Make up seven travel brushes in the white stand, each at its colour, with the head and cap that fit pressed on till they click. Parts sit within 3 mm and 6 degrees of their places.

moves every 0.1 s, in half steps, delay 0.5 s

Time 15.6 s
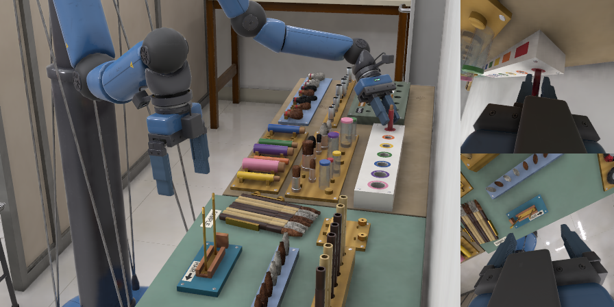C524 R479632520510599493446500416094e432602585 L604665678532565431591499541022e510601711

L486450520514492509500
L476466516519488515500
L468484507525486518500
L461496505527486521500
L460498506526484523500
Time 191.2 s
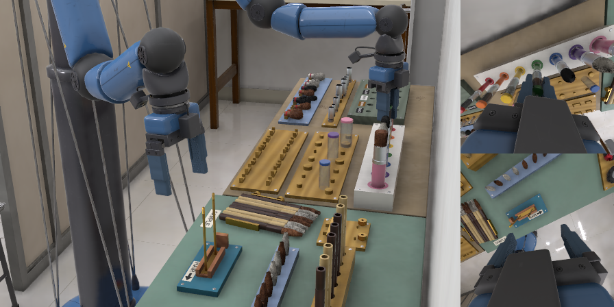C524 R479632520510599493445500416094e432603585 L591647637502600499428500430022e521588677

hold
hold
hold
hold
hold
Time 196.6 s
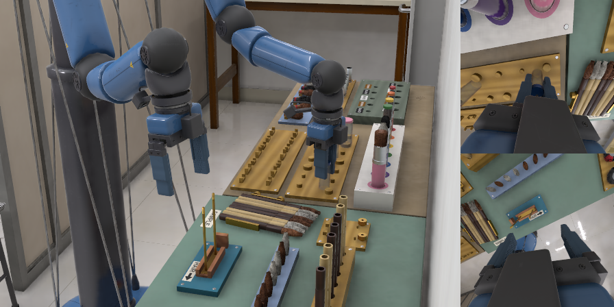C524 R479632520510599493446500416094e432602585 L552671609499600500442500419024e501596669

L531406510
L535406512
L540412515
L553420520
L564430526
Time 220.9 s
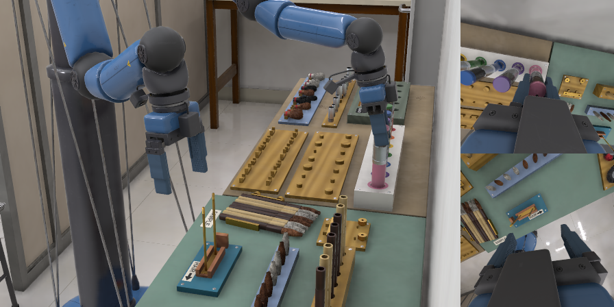C524 R478632520510599493446500416094e432602585 L581644594522597493473500404031e516579656

hold
hold
hold
hold
L499508501
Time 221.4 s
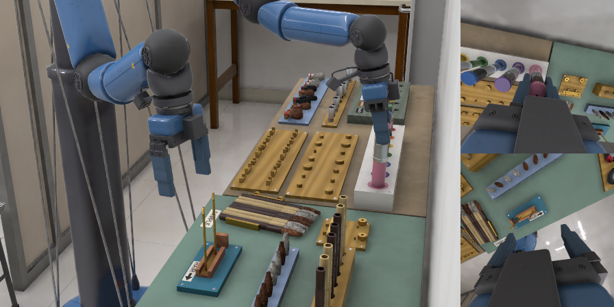C524 R480632519510599493445500416094e432602585 L581642594519598494473500404031e515580656

L499512501501500501510
L499510501501500501509
hold
hold
hold
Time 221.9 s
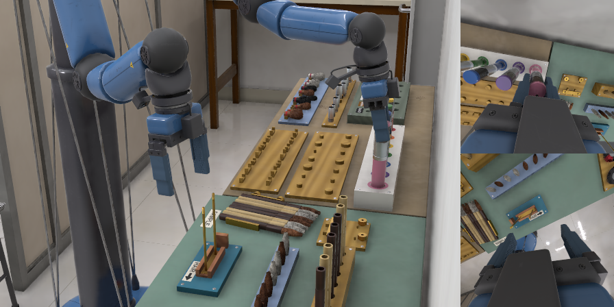C524 R479632520510599493445500416094e432602585 L581642594520598494473500404031e515580656

L499500501
hold
hold
hold
hold
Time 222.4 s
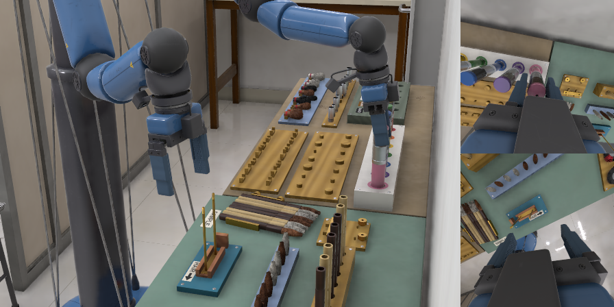C524 R479632520510599493446500416094e432602585 L581644594519598495473500404040e516579656

hold
L487496504
L470492508
L450486513
L434476519
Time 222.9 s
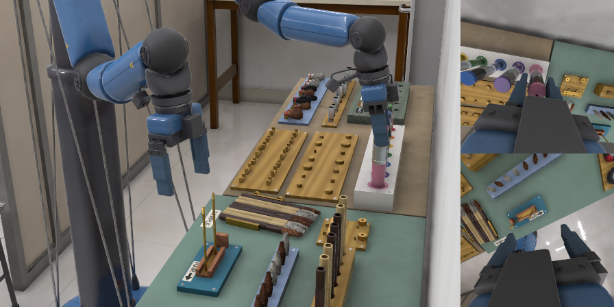C524 R479632520510599493446500416094e432602585 L581644594519598495473500404040e516579656

L425466521
L428460522
L440460517
L455466513500500500500
L467474508
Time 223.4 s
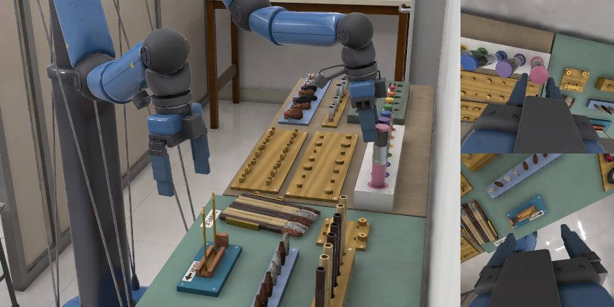C524 R479632520510599493446500416094e432602585 L573641596519598495473500404040e511585659

L478480506
L489484502
L494490503
L497494500
hold
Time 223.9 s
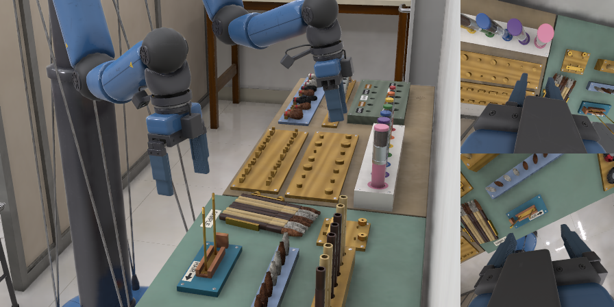C524 R479632520510599493446500416094e432602585 L556632601520598494472500404040e500595666

L500500500
hold
hold
hold
hold
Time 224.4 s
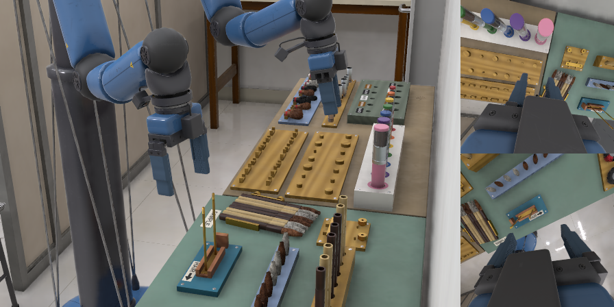C524 R479632520510599493446500416094e432602585 L554628601520598494473500404040e498596667

hold
hold
hold
hold
hold
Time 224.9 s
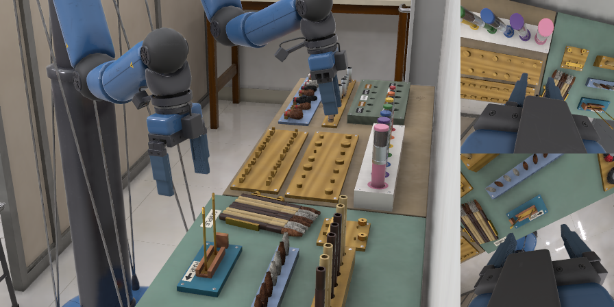C524 R479632520510599493446500416094e432602585 L554629601519598494473500404040e498596666

hold
hold
hold
hold
hold
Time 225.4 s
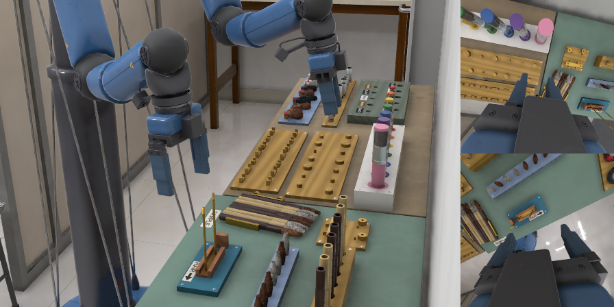C524 R479632520510599493446500416094e432602585 L554629601519598494473500404040e498596666

done
